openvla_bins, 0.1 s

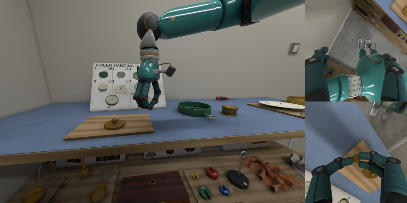R -9 20 346, 0 97 23, -51 20 -84, 11, tips 0 -15 130, 12 13 130, -12 12 131. L -296 -200 -126, 0 97 23, 77 -15 63, 126, tips 0 75 145, 12 -74 147, -12 -74 147. Base. Head -40 13. Camera 174, 0 -97 -22

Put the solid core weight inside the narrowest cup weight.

145 126 134 129 128 127 0 128 128 128 128 128 128 128 128 128 128 128 128 128 128 128 255 128 128 128 128 128 128 128 128 128 128 128 128 128 128
